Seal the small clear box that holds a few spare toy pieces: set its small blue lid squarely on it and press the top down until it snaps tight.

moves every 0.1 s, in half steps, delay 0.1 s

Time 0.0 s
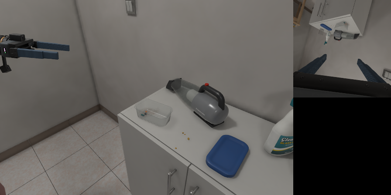C534 R422552410598518511486512598128e383479322

hold
R505502497502502501500
R512504493506504502500
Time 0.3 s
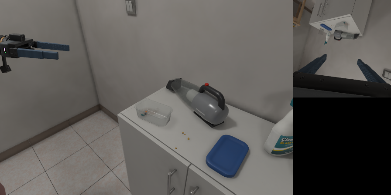C534 R422552410598518511486512598128e383479322

R529510487511508505500
R546516478518514509500
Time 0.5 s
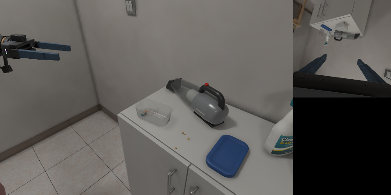C534 R424553409598519510488509599128e383479322

R558522471524520511500
R565524469526522512500
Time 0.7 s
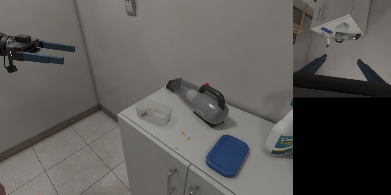C534 R429555406597522506494502600128e385478321

R568526467525522513500
R568526465527522514500
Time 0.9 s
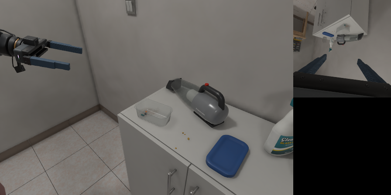C534 R436558403597526500502492600128e387478321

R568526467527524514500
R568528467527524514500
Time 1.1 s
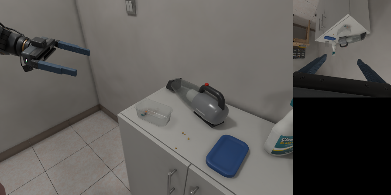C534 R443560399595531495511482598128e390477319

R568528467528522512500
R568528467528522512500
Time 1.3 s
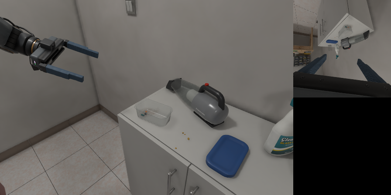C534 R450563396593536490520473594128e392477318

R567526469527522514500
R568526467527522514500
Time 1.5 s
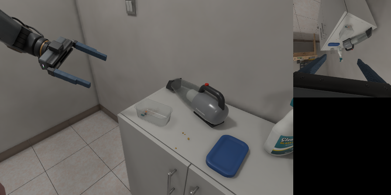C534 R458566393590541487529465589128e395477317

R568526467528522512500
R567528469528522512500
